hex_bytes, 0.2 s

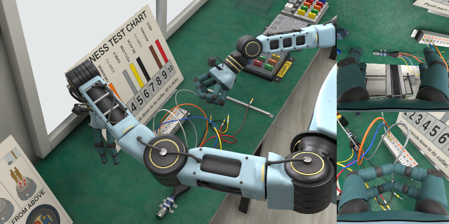R 114 1014 1082, -65 63 -43, -47 11 87, 0, tips 19 -4 109, 19 6 110, -19 5 108, -19 -5 108. L -114 948 857, 33 94 -4, 33 -8 94, 112, tips 19 66 131, 19 -66 131, -19 -66 131, -19 66 131. Base. Camera 1121, 1 70 71, 100 -1 0

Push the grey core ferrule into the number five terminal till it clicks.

8AE87A89D86D99F7A3FEC8008008008007F97ED8007F37F38008017F3800800800800800800000800800800800800800800800800800800800800800800
